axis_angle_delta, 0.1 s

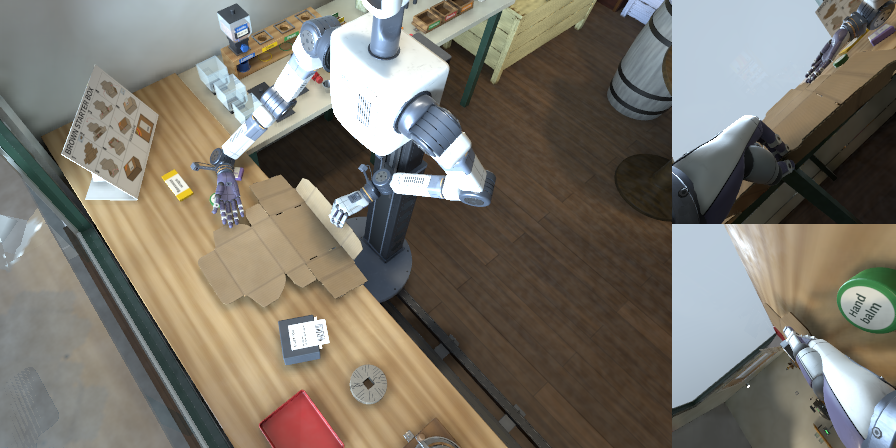R 473 -240 929, 16 73 66, 44 55 -71, 26, tips 55 104 75, 26 138 104, 5 152 104, -17 144 98, -40 121 88. L 204 14 833, 49 -3 -87, -85 23 -48, 0, tips 15 -38 125, 21 -52 126, 5 -50 123, -12 -47 121, -27 -49 109. Base. Camera 759 661 2244, -33 -39 -86, -77 63 2

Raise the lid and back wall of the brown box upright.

right position: 1.2 3.6 -0.1; rotation: -0.20 0.98 -0.08 0.2; gripper: 2.8; thumb: 0.1 0.0 0.0; index: 0.1 0.5 -0.7; middle: 0.0 0.1 -0.2; ring: 0.0 0.1 -0.1; little: -0.1 0.2 -0.3
left position: 0.2 0.1 -0.3; rotation: -0.24 -0.97 -0.02 0.7; gripper: 0.0; thumb: 0.2 -2.2 -0.9; index: -0.1 1.4 -0.5; middle: 0.0 0.2 -0.1; ring: 0.1 0.3 -0.2; little: 0.0 0.0 0.0
base: 0.0 0.0 0.0
